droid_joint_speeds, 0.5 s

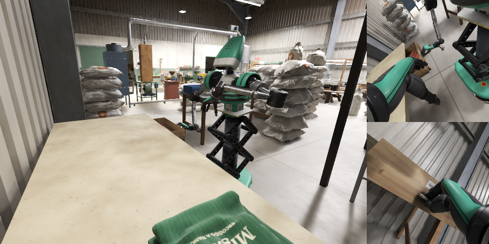R joints 21 57 -84 94 93 81 -38, 414 -261 708, 89 0 -46, 46 1 89, 0, tips 14 43 123, 22 50 125, 4 50 123, -12 47 120, -26 54 109. L joints 65 74 -54 132 111 -69 -37, 334 137 962, -5 -3 -100, 1 100 -3, 96, tips 15 12 123, 21 -106 124, 4 -106 125, -13 -107 122, -28 -104 102. Torso joints 230. Base. Camera 1115 1126 1268, -47 -83 -29, -87 49 1

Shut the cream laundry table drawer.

[0.17, -0.08, 0.01, -0.14, 0.08, -0.14, 0.03, 1.00, 0.000, 0.000, 0.000, 0.000, 0.000, 0.000, 0.000, 0.000, 0.000, 0.000, 0.000, 0.000, 0.000, 0.000, 0.000, 0.00, 0.00, 0.00, 0.00, 0.00, 0.00, 0.00, 0.00, 0.000, 0.000, 0.000, 0.000, 0.000, 0.000, 0.000, 0.000, 0.000, 0.000, 0.000, 0.000, 0.000, 0.000, 0.000, 0.000, 0.000, 0.000, 0.000]
